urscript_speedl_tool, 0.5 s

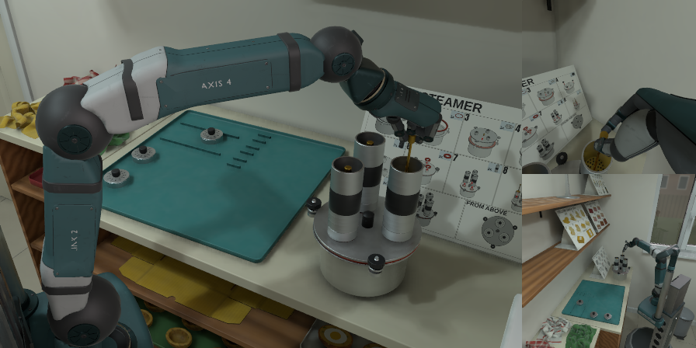R 241 455 786, 17 88 45, 95 -2 -31, 2, tips 16 34 124, 16 58 125, 7 45 65. Base. Camera 781, -1 56 83, 100 2 0

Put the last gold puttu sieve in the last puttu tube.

speedl(in_tool([-0.033, 0.001, 0.063, 0.08, -0.21, -0.17]), a=5)
rq_move(255)
set_thumb([0.000, 0.000, 0.000])
set_index([0.000, 0.000, 0.000])
set_middle([0.000, 0.000, 0.000])
set_base([0.000, 0.000, 0.000])
